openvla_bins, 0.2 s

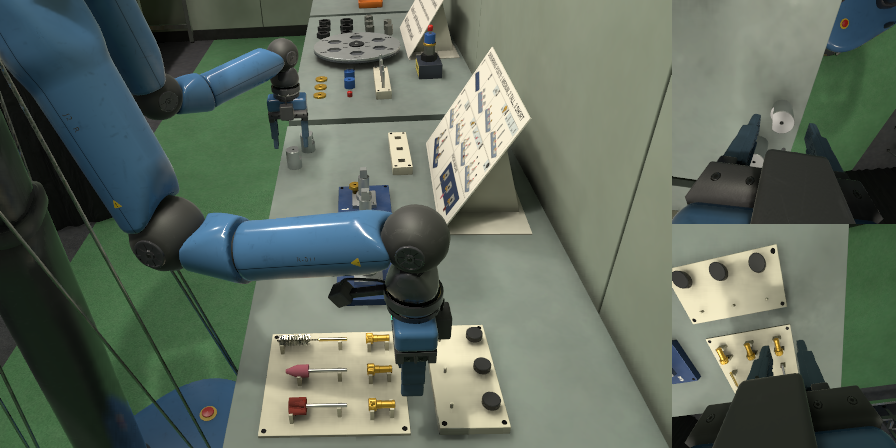R 99 198 738, 5 82 57, -1 58 -82, 36. L -115 -211 1423, 5 82 57, -100 5 0, 64. Base. Camera 707, -5 -82 -57

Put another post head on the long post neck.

128 128 128 128 128 128 98 129 129 129 129 128 128 175 128 128 128
